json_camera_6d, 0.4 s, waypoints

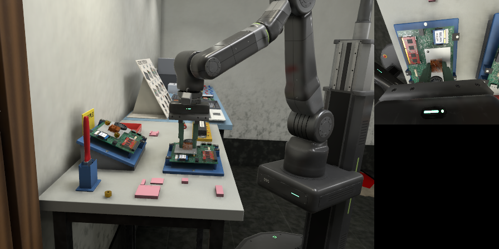R 2 55 856, -4 97 23, -100 -4 1, 26. Camera 309, 4 -97 -24
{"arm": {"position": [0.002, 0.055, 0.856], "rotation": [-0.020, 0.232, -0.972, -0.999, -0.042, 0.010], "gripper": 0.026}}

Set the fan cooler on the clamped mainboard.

{"arm": {"position": [0.002, 0.061, 0.858], "rotation": [-0.029, 0.234, -0.972, -0.999, -0.052, 0.018], "gripper": 0.018}}
